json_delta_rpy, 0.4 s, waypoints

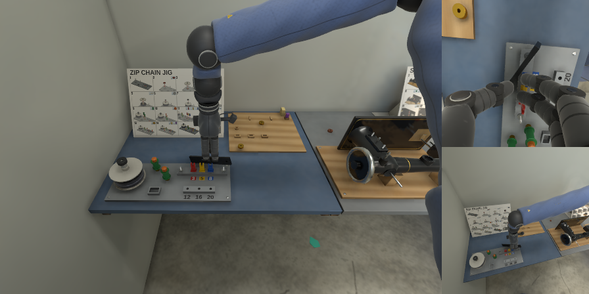R 646 -21 101, 1 0 -100, -100 7 -1, 6, tips 0 -14 173, 15 17 177, -15 13 175. Base. Head -5 43. Camera 139 -11 595, 73 -6 -68, -9 -100 0

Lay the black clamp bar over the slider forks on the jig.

{"arm": {"position": {"x": 34.7, "y": 3.9, "z": -6.8}, "rotation": {"roll": -0.2, "pitch": 0.4, "yaw": 8.2}, "grip": 0.02, "thumb": {"thumb_x": 0.0, "thumb_y": -0.4, "thumb_z": 3.0}, "index": {"index_x": 0.0, "index_y": -3.7, "index_z": 0.6}, "middle": {"middle_x": 0.0, "middle_y": 1.6, "middle_z": 3.0}}, "base": {"forward": 0.2, "left": -0.2, "turn_left": 0.0}, "head": {"pan": 0.0, "tilt": 0.1}}
